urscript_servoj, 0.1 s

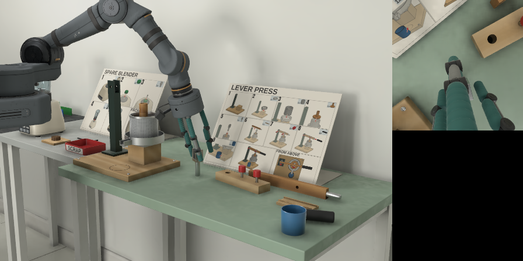R joints -34 82 54 87 15 31 -95, 561 -244 76, 29 -6 -96, 32 -94 15, 53. Torso joints 801. Base. Camera -318 -1480 484, 56 80 -22, 82 -57 0
servoj([-0.6012, 1.4373, 0.9453, 1.5184, 0.2654, 0.5442, -1.6612])
rq_move(150)
set_torso([0.801])
set_base([0.000, 0.000, 0.0000])

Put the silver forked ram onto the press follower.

rq_move(203)
set_base([0.000, 0.000, -0.0002])
